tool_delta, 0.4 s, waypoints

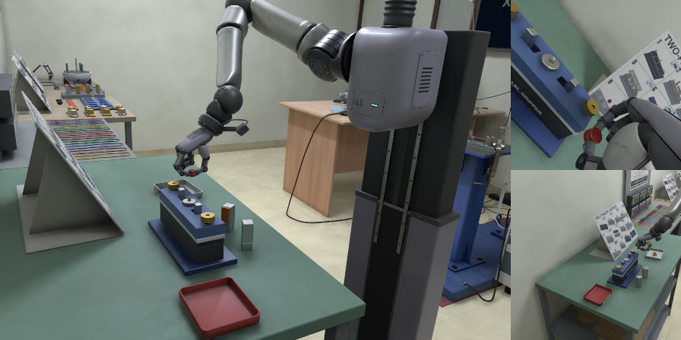R -135 323 925, 0 100 -1, -87 0 -50, 6, tips 15 26 90, 15 51 91, 6 38 53, -8 36 47. Base. Camera 436, 2 31 95, 100 -5 0

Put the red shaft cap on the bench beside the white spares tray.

R454478584500500500494t501506498i501494497m500500500r500500500 B500500500
